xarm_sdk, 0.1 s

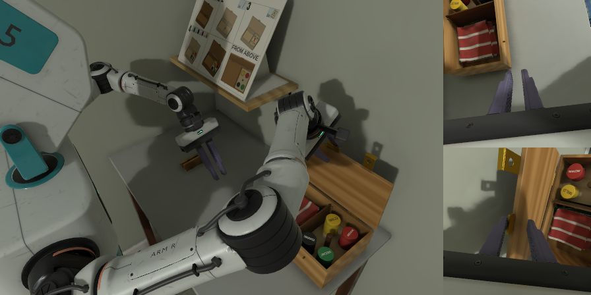R 701 -202 291, 63 1 -77, -77 -1 -63, 40. L 483 20 165, 13 -47 -87, -99 -1 -14, 18. Base. Camera 143 -538 818, 41 65 -64, 82 -58 -5
right.set_servo_cartesian([701.4, -201.6, 291.2, -140.7, 0.0, -89.0])
right.set_gripper_position(266)
left.set_servo_cartesian([483.5, 20.4, 165.4, -170.6, -27.8, -94.0])
left.set_gripper_position(122)
base.move(0.0, 0.0, 0.0)

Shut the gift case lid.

right.set_servo_cartesian([682.1, -201.4, 288.0, -140.7, -0.1, -88.0])
left.set_servo_cartesian([483.4, 20.3, 165.5, -170.6, -27.7, -94.0])
